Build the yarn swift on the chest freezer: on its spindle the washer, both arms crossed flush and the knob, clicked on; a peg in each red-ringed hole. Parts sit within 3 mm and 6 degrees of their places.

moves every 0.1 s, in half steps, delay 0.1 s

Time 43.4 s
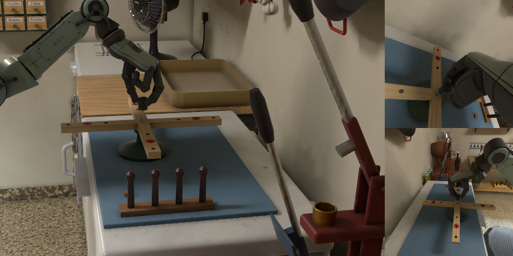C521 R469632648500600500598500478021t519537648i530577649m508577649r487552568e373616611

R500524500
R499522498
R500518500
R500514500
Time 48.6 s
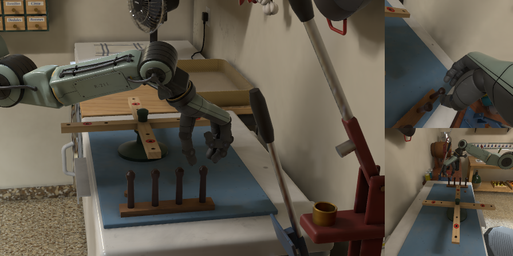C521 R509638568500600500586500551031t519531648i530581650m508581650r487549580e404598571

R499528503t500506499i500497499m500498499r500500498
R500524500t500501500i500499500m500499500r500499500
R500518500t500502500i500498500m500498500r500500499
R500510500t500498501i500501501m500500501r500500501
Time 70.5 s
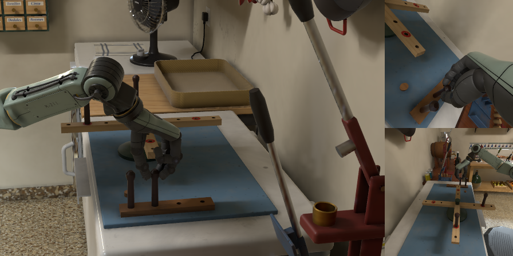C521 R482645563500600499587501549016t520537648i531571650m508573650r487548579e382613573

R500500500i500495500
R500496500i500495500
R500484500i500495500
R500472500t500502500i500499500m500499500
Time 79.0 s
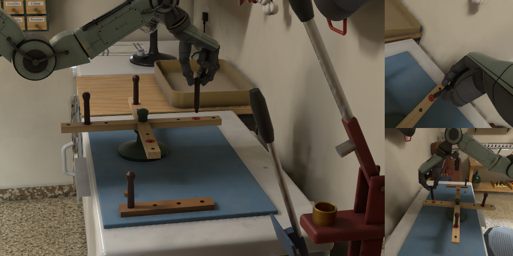C521 R505619656500600500587500549011t520540649i531568650m508571650r486552567e406595612

R500518500
R500514500
R500510500
R500508500
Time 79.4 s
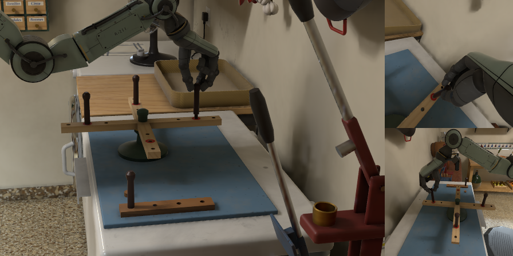C521 R505623656500600500587500549011t520540649i531568650m508571650r486552567e405596612

hold
hold
hold
R500506500t500506499i499497499m500496499
R500510500t500501500i500499500m500499500
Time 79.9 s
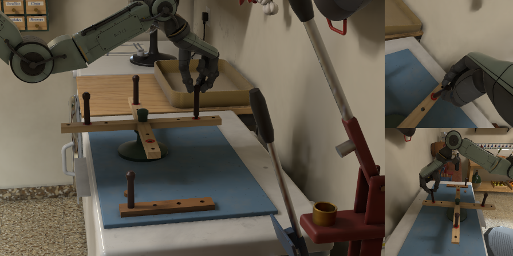C521 R505623656500600500587500549011t520540649i531568650m508572650r486552567e405596612

R499510498t500499500i500501500m500501500
R499508498t500501500i500499500m500499500
Rt500501500i500500499m500500499
Rt500501500
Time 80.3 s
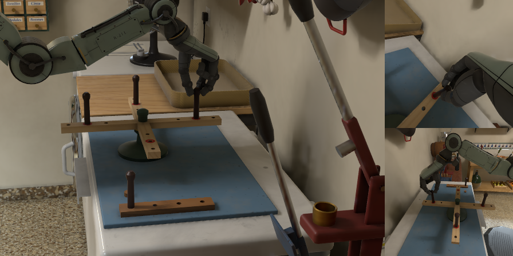C521 R505626656500600500587500549014t520538649i532569650m508573650r486552567e404597612

Rt500497499i500505500m500504499
Rt500493499i500511500m500508500r500498504
Rt500492499i499512500m500509500r501497507
Rt500497500i499506500m500504500r501497508
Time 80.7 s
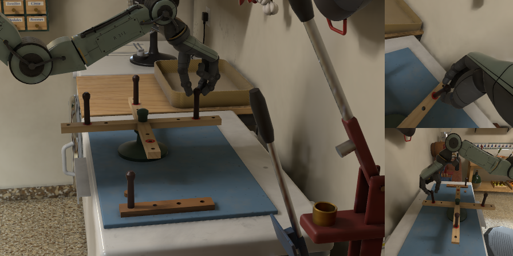C521 R505626656500600500587500549028t519532648i531579650m508580650r486550571e404597612

Rr500499507
R500496500t500499500i500502500m500501500r500499505
R500480500r500500503
R499458498r500500502
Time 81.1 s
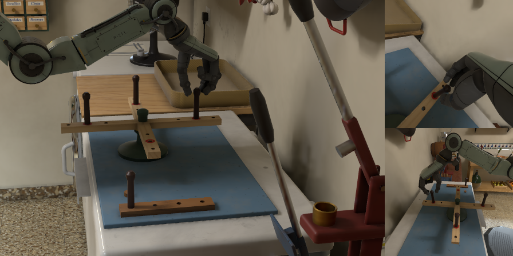C521 R505624656500600500587500549032t519530648i531582650m508582650r487548578e405596612

R493440483
R486434465
R475466434
R467504410
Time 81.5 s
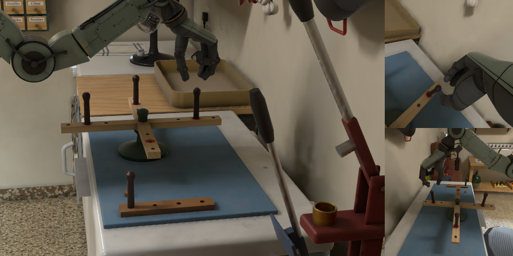C521 R503612651501600500587499550034t519530648i531583650m508582650r486549579e406595611

R463526399
R460530397
R461530399
R461530399
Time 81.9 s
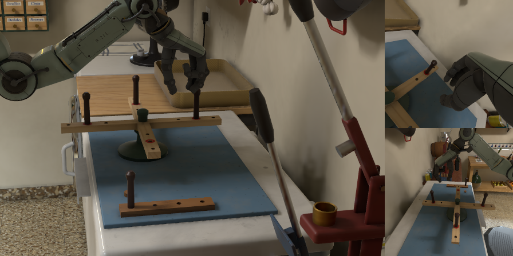C521 R494618626500600500587499549034t519530648i531583650m508582650r486549579e397605598

R461530399
R462530401
R464530400
R464530400
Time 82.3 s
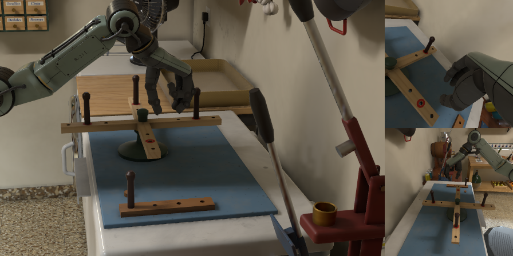C521 R486624607500600500587499550034t519530648i531583650m508582650r486549579e390610590

R462528401
R462528401
R462528403
R464530402
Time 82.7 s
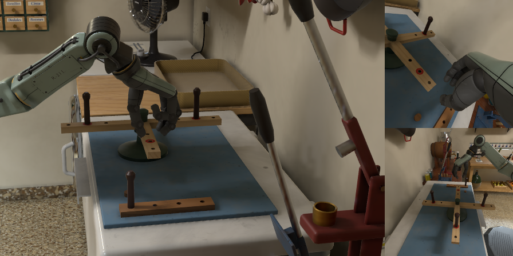C521 R478630585500600500587500550034t519530648i531583650m508582650r486549579e382614582

R464530402
R465526409
R471520430
R481514454
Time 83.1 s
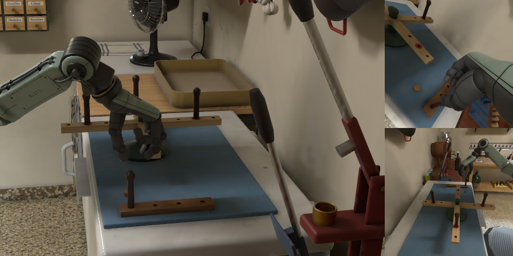C521 R470637563500600501587499549034t519530648i531583650m508582650r486549579e375616574

R492506480
R498502494
hold
hold
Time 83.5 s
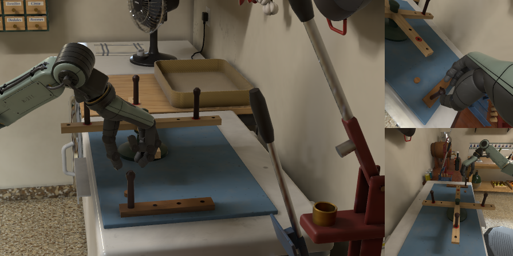C521 R469638560500600500587500549034t519530648i531583650m508582650r486549579e374616573

R500508500t500501500i500499500m500498500
R500518500t500504500i500496500m500496500
R501526502
R503526501t500504500i500499500m500499500
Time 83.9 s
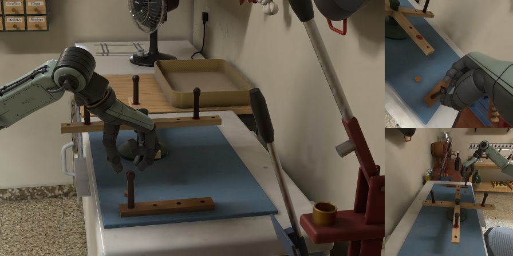C521 R469641560500600500587500550027t519533648i531579650m508579650r486549579e373617574

R500524500t500499500i500499500m500499500
R500518500t500501500
R500510500t500504499i500497499m500497499r500500499
R500506500t500502500i500498500m500498500r500500501
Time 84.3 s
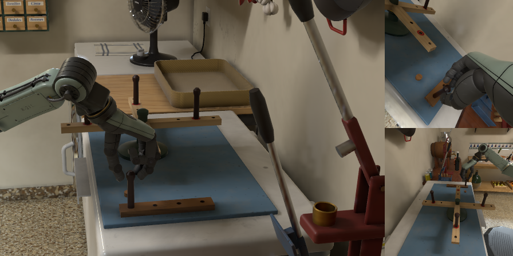C521 R469645560500600500587500549024t520535648i531578650m508578650r486549579e372617574

Rt500503500i500496500m500496500
Rt500502501m500496501r500500501
Rt500503500i500496500m500496500
Rt500504500i500496500m500495500
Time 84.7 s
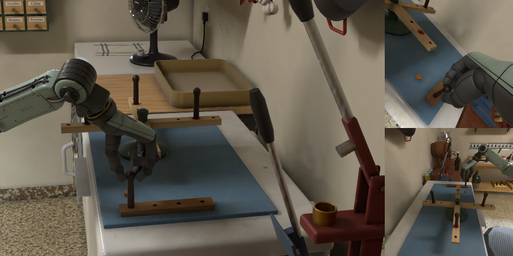C521 R469645560500600500587500549017t520538649i531574650m508573650r486549580e372617574

Rt500505500i500496500m500495500
Rt500499500i500496500m501500500
Rt500502499i499500500m500498499
R500498500t500508498i499499499m500496498r500500498
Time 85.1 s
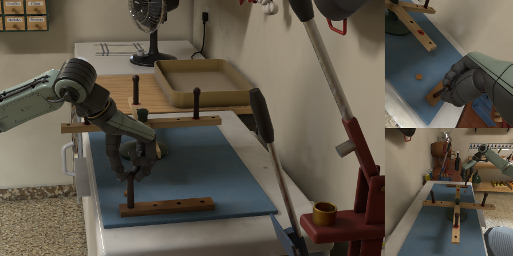C521 R469645560500600500587500549015t520537649i531571650m508572650r486549580e372617574

R500496500t501513496i499497498m500494497r500500496
R500484500t500510498i500497499m500495498
R498474501r500500496
R500468500t500508498i499496499r500500497
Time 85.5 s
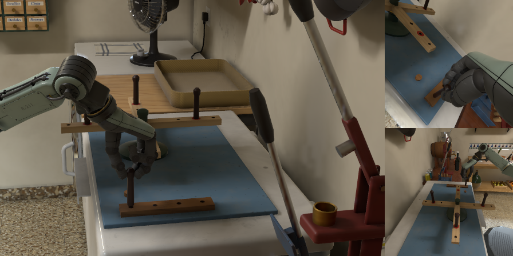C521 R469642560500600500587500549013t520540649i531572650m508572650r486549576e373617574

R500468500r500500497
R500480500r500501497
hold
Rr500501497
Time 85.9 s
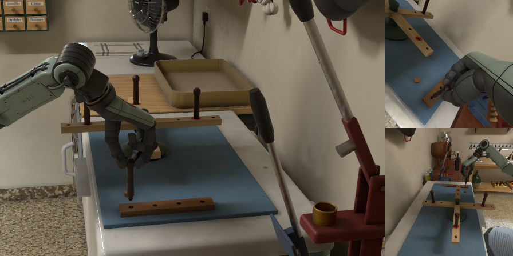C521 R469638560500600500587500549013t520540649i530572650m508572650r486549572e374616573

hold
R500498500r500501497
R502484504
R502470510
R505454533r500501499
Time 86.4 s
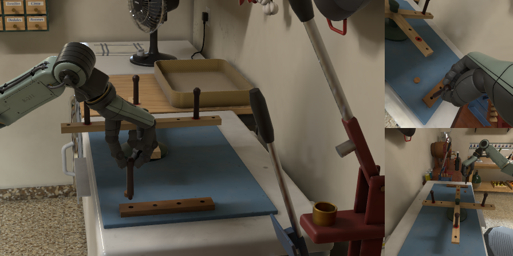C521 R469637560500600500587500549013t520540649i530572650m508572650r486551569e375616573

R509444559
R512448577
R514458587t500510497m499494497
R513466590500500500500t500512496i499495498m499493497
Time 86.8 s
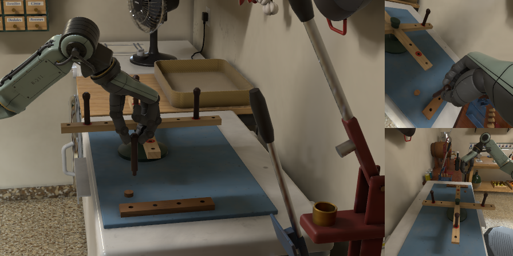C521 R470626572500600500587500549013t520540649i530572650m508572650r486552568e379615576

R512472592
R515474593
R515474593
R514476592
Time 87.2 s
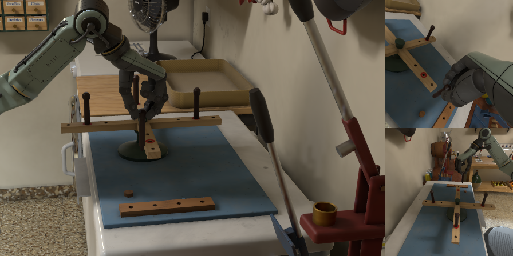C521 R474618595500600499587501549012t520540648i530572649m508571650r486552568e384613585

R513482585
R510498561t500509498i500496499m500494498
R505510534t500508498m500495498
R501512513t500507498
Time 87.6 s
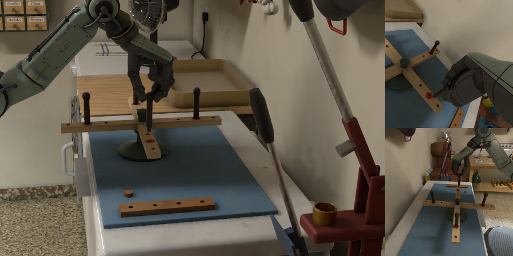C521 R476616610500600499587501549012t520540648i531572649m508571650r486552568e386612590

Rt500508498i499497499
hold
hold
R502506499
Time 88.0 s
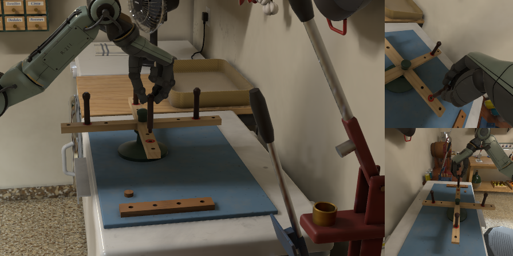C521 R476617612500600500587500549012t520540649i531572649m508571650r486552568e385613591

R502512499
R499516498
R499518498
R500518500
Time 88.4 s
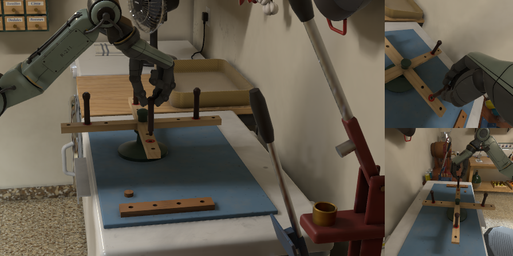C521 R477620611500600500587500549012t520540649i531572649m508571650r486552568e383614591

R500516500
R500512500
R500508500
hold
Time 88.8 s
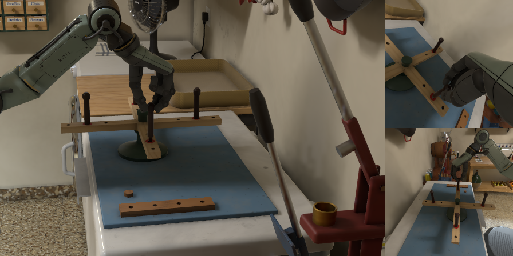C521 R477623611500600500587500549012t520540649i531572649m508571650r486552568e382614591

hold
hold
R503504501
R504506500
hold
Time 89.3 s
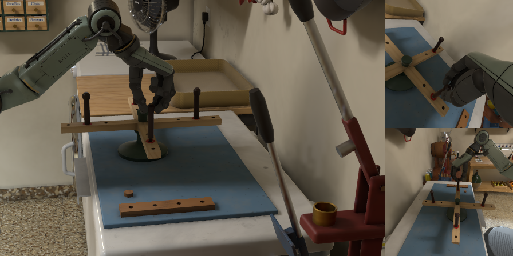C521 R477624612500600500587500549012t520540649i531572649m508571650r486552568e382614591

hold
hold
R498498501
hold
R498500501
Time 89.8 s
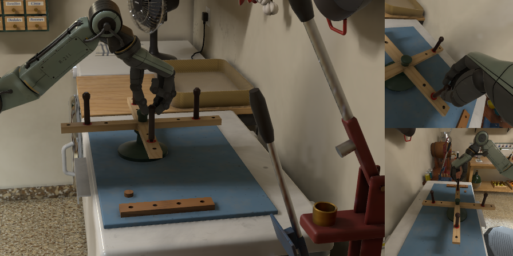C521 R477624612500600500587500549012t520540649i531572649m508571650r486552568e382614591

hold
hold
R499504498t499506498m500496498
R499506498t500502500i500499500m500499500
R499506498t500499500i500501500m500501500
